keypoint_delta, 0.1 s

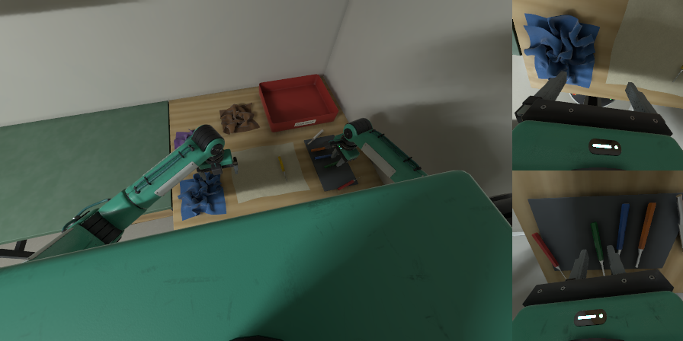R 360 778 457, 0 100 0, -36 0 93, 35. L -136 682 340, 0 100 -1, 98 0 21, 110. Base. Head -12 62. Camera 832, 0 89 46, 100 0 0

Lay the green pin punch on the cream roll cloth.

R500504500499501500499501500 L500500500 B500500500
